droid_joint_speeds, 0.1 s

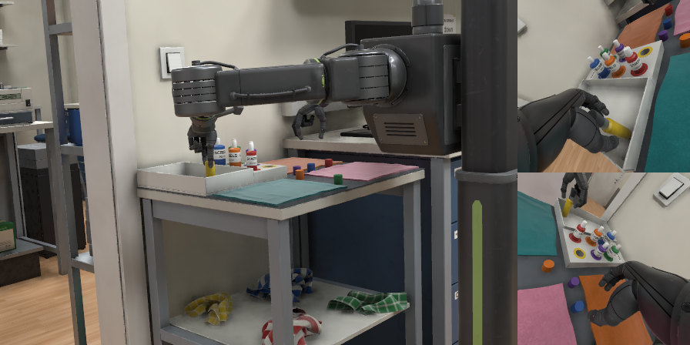R joints 104 58 -105 114 -96 48 -160, 513 -163 903, 0 0 -100, 76 64 0, 42, tips 13 12 105, 20 66 106, 5 67 105, -9 34 56, -18 33 50. L joints 88 59 -90 108 77 -53 18, 542 192 875, 0 0 -100, -82 57 0, 36, tips 13 -15 104, 20 -63 105, 6 -63 105, -9 -34 56, -18 -32 50. Torso joints 608. Base. Camera -671 1260 1095, 69 -71 -15, -72 -69 -5

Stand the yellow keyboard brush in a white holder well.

[0.00, 0.00, 0.00, 0.00, 0.00, 0.00, 0.00, 0.48, 0.000, 0.000, 0.000, 0.000, 0.000, 0.000, 0.000, 0.000, 0.000, 0.000, 0.000, 0.000, 0.000, 0.000, 0.000, 0.00, 0.00, 0.00, 0.00, 0.00, 0.00, 0.00, 0.55, 0.000, 0.000, 0.000, 0.000, 0.000, 0.000, 0.000, 0.000, 0.000, 0.000, 0.000, 0.000, 0.000, 0.000, 0.000, 0.000, 0.000, 0.000, 0.00]
